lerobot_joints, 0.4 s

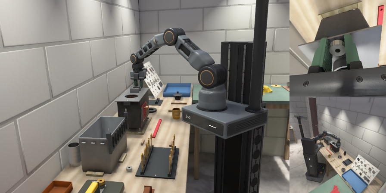R joints 77 45 75 0 61 -118, 183 -543 225, 0 0 -100, -66 75 0, 25. Torso joints 585. Base. Camera 1008 897 594, -50 -83 -26, -85 53 -4
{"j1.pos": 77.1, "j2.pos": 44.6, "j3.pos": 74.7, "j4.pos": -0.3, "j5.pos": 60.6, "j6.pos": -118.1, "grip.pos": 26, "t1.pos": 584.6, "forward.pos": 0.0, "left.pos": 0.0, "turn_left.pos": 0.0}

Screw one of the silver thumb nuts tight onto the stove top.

{"j1.pos": 77.1, "j2.pos": 44.8, "j3.pos": 74.5, "j4.pos": -0.3, "j5.pos": 60.7, "j6.pos": -93.9, "grip.pos": 16, "t1.pos": 584.6, "forward.pos": 0.0, "left.pos": 0.0, "turn_left.pos": 0.0}
